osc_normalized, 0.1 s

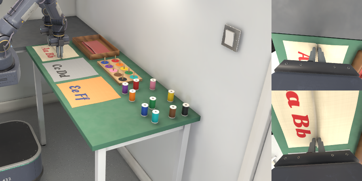R 425 -8 793, 0 0 -100, 100 0 0, 8. L 428 192 793, 0 1 -100, 100 -1 0, 8. Base. Camera -124 -1863 1617, 45 75 -48, 88 -48 6

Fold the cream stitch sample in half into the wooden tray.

[0.000, 0.000, 0.003, 0.000, 0.000, 0.000, 0.94, 0.000, -0.003, 0.003, 0.000, 0.000, 0.000, 0.95, 0.000, 0.000, 0.000]
